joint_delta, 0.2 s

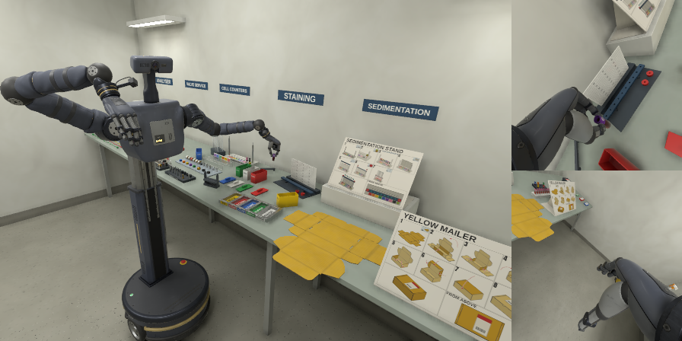R joints 9 120 21 118 109 -69 37, 424 -329 533, 0 0 -100, 100 0 0, 96, tips 15 -12 123, 21 106 124, 4 106 125, -13 107 122, -28 104 102. L joints -42 54 56 101 48 -69 30, 318 686 211, 0 0 -100, -67 -74 0, 5, tips 15 -32 124, 16 -57 125, 7 -45 62, -10 -43 56, -22 -42 51. Torso joints 814. Base. Camera 1311 -788 777, -57 74 -36, 78 62 2

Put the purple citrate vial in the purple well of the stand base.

R499502501501500501502500 L500499501498501502497495t501488496i502511496m500500500r500501500l501500500 B500500562
